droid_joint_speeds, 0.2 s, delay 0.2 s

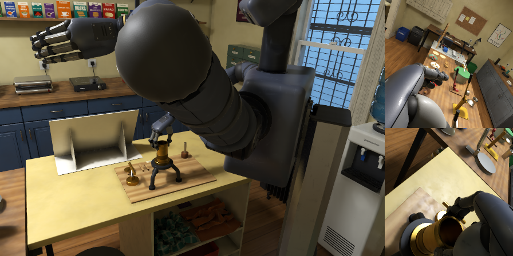R joints 85 58 -110 101 101 -33 -30, 511 -207 192, 0 0 -100, 46 89 0, 41, tips 15 19 124, 23 75 125, 6 75 125, -10 42 57, -22 41 52. L joints 5 122 40 140 -112 90 -17, 434 308 681, 92 -14 -37, -19 -98 -9, 96, tips 15 12 123, 21 -106 124, 4 -106 125, -13 -107 122, -28 -104 102. Torso joints 891. Base. Camera -84 744 760, 39 -83 -39, -89 -44 4

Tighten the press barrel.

[-0.20, 0.07, 0.19, 0.34, -1.78, -0.33, 2.38, 0.72, 0.000, 0.000, 0.000, 0.000, 0.000, 0.000, 0.000, 0.000, 0.000, 0.000, 0.000, 0.000, 0.000, 0.000, 0.000, 0.00, -0.01, 0.00, 0.00, 0.00, 0.00, 0.00, 0.00, 0.000, 0.000, 0.000, 0.000, 0.000, 0.000, 0.000, 0.000, 0.000, 0.000, 0.000, 0.000, 0.000, 0.000, 0.000, 0.000, 0.000, 0.000, 0.00]
